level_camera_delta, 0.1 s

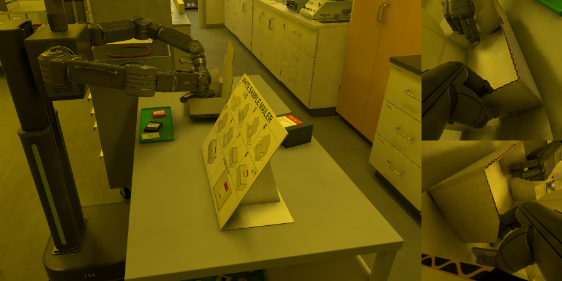R -7 591 1318, 44 90 3, -7 0 100, 19, tips 12 22 104, 20 53 106, 5 54 105, -9 34 49, -19 35 45. L -58 588 1532, -2 100 -1, -33 1 94, 0, tips 8 -36 103, 20 -41 105, 6 -46 106, -9 -36 47, -18 -36 43. Base. Camera 621, -1 49 87, 100 2 0

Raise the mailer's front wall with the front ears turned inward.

R501502500500500500510t500495500i500504500m500504500r500499506l501498504 L500504502501500499500t515463473i494520488m497523483r500501500l500500500 B500500500
